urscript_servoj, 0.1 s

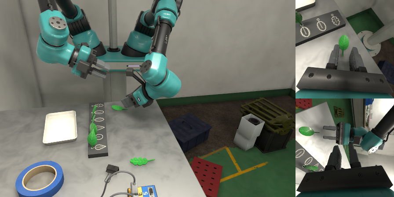R joints -7 48 79 52 60 -23, 685 -26 183, 1 90 -44, 1 44 90, 22. L joints -5 64 64 28 79 57, 679 59 53, -42 -68 -61, -85 53 0, 28. Camera 1424 16 504, -85 14 -51, 13 99 5
servoj([-0.1155, 0.8371, 1.3743, 0.9143, 1.0463, -0.4060]) # right
rq_move(197) # right
servoj([-0.0950, 1.1088, 1.1147, 0.4924, 1.3830, 0.9891]) # left
rq_move(179) # left

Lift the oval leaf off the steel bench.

servoj([-0.0957, 1.1107, 1.1211, 0.4935, 1.3753, 0.9856]) # left
rq_move(212) # left
